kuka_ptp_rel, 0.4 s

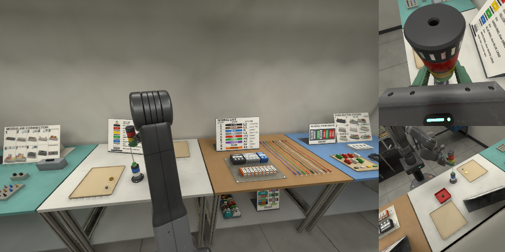R joints -15 34 69 50 58 100, 628 259 1096, 21 73 -65, 96 -27 0, 48. Torso joints 455. Camera -77 -10 1528, 89 -11 -44, -12 -99 0

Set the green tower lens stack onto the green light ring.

PTP_REL {A1 -1.64, A2 -0.72, A3 1.44, A4 0.73, A5 -0.39, A6 -0.94}
GRIP(38.0)
